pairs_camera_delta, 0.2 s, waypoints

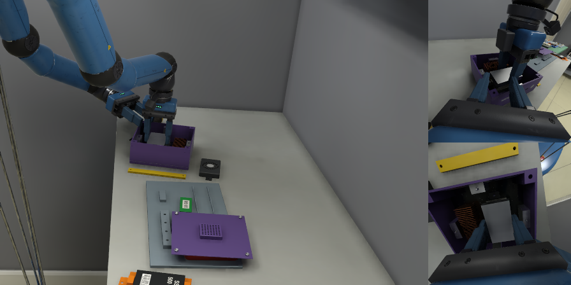R -168 -14 1696, -11 91 40, -99 -12 0, 51. L -211 -72 1741, 75 54 -38, -58 27 -77, 44. Base. Camera 735, 11 -91 -40

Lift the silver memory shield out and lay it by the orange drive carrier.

R: position x=+1 y=+1 z=+1 rotation rx=-0.1 ry=+0.0 rz=+0.0 grip=-10 | L: position x=-1 y=+6 z=+2 rotation rx=+0.4 ry=-0.3 rz=+0.8 grip=+1 | base forward=+0 left=+0 turn_left=+0.0
